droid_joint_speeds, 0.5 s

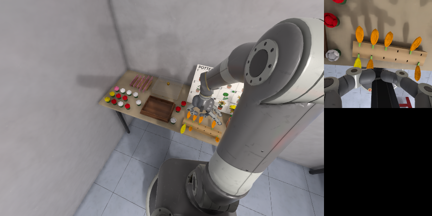R joints 1 11 0 129 -17 47 93, 453 -21 158, -1 -5 -100, -23 -97 5, 9, tips 0 -17 158, 30 124 157, 0 15 160, -30 125 157. Torso joints 702. Base. Camera 13 164 811, 58 6 -81, 10 -99 0

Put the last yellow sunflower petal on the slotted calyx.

[-0.19, 0.36, 0.07, 0.00, 0.03, -0.39, 0.66, 0.94, 0.000, 0.000, 0.000, 0.000, 0.000, 0.000, 0.000, 0.000, 0.000, 0.000, 0.000, 0.000, 0.000, 0.000, 0.000, 0.000]
